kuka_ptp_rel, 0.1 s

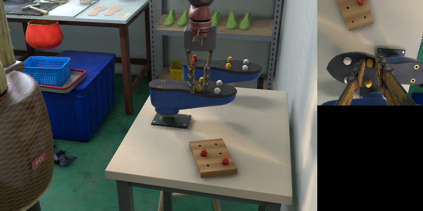R joints -34 26 27 80 0 46 -72, 559 353 156, 0 0 -100, -96 -27 0, 25. Torso joints 261. Camera 907 -718 697, -36 80 -48, 92 40 -3

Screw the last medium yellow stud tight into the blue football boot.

GRIP(0.3)
